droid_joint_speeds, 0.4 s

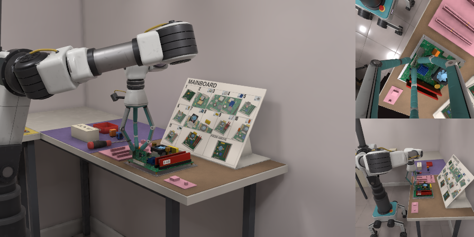R joints 119 52 -117 120 -82 76 -113, 422 -162 76, 1 0 -100, 100 -5 1, 21, tips 0 -17 199, 14 7 198, -16 7 198. Torso joints 272. Base. Camera -540 -1380 510, 67 71 -21, 73 -69 0

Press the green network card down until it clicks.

[0.02, 0.00, 0.01, -0.01, 0.03, 0.02, -0.02, 0.81, 0.000, -0.009, 0.000, 0.017, 0.012, 0.007, -0.007, 0.013, 0.006, -0.001, 0.000, 0.000, 0.000]
